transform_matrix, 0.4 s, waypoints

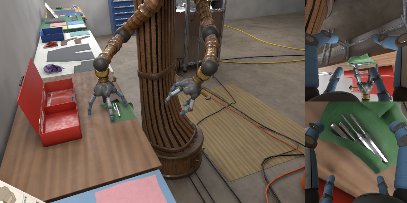R -140 -624 882, 0 0 -100, 76 -65 0, 195, tips 0 -107 180, 109 0 179, -2 111 178, -110 0 178. L 241 -475 932, -56 -12 -82, 71 -57 -40, 119, tips 0 70 179, 70 0 179, 0 -69 179, -69 0 179. Base. Camera 654 -1505 1599, -42 75 -51, 88 47 -3
right matrix: 0.647 0.762 0.003 -0.140 0.762 -0.647 0.000 -0.624 0.002 0.002 -1.000 0.882; gripper: 0.195; thumb: 0.000 -0.107 0.180; index: 0.109 0.000 0.179; middle: -0.002 0.111 0.178; ring: -0.110 0.000 0.178
left matrix: 0.425 0.713 -0.557 0.241 0.810 -0.575 -0.118 -0.475 -0.404 -0.401 -0.822 0.932; gripper: 0.119; thumb: 0.000 0.070 0.179; index: 0.070 0.000 0.179; middle: 0.000 -0.069 0.179; ring: -0.069 0.000 0.179
base: 0.000 0.000 0.000

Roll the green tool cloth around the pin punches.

right matrix: 0.647 0.762 0.004 -0.140 0.762 -0.647 -0.001 -0.623 0.002 0.003 -1.000 0.895; thumb: 0.000 -0.110 0.179; index: 0.110 0.000 0.179; middle: 0.000 0.110 0.179; ring: -0.109 0.000 0.179
left matrix: 0.425 0.713 -0.557 0.241 0.810 -0.575 -0.119 -0.474 -0.405 -0.401 -0.822 0.932; thumb: 0.000 0.069 0.179; index: 0.069 0.000 0.179; middle: 0.000 -0.070 0.179
base: 0.000 0.000 -0.001
